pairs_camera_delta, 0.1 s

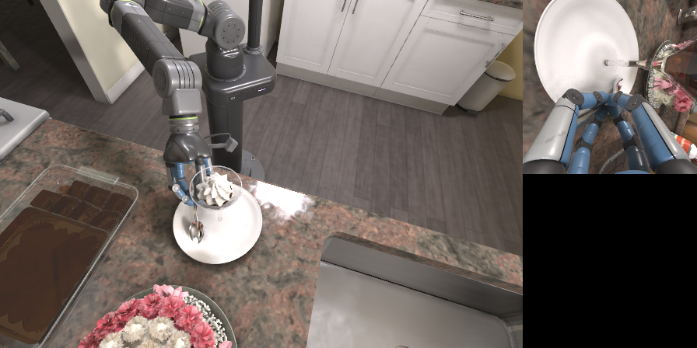R -149 56 585, 7 97 25, -70 22 -68, 6, tips 0 -15 145, 6 -2 145, -2 6 145, -15 1 145. Camera 1493, 8 -55 -83

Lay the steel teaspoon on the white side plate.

position x=-1 y=+5 z=+8 grip=-6 thumb thumb_x=+0 thumb_y=+3 thumb_z=-1 index index_x=-6 index_y=+3 index_z=-4 middle middle_x=+2 middle_y=-5 middle_z=-3 ring ring_x=+5 ring_y=-3 ring_z=-3
